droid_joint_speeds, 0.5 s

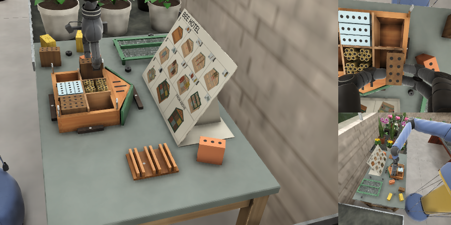R joints 83 53 -109 117 -69 -14 71, 605 -293 97, 0 2 -100, 15 99 2, 30, tips 0 -28 158, 15 25 160, -15 25 159. Torso joints 907. Base. Camera 281 -1409 754, 40 69 -60, 89 -45 7

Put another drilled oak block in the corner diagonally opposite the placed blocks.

[-0.04, -0.01, 0.00, -0.03, 0.03, -0.03, -0.02, 0.90, 0.000, 0.000, 0.000, 0.000, 0.000, 0.000, 0.000, 0.000, 0.000, 0.000, 0.000, 0.000, 0.000]
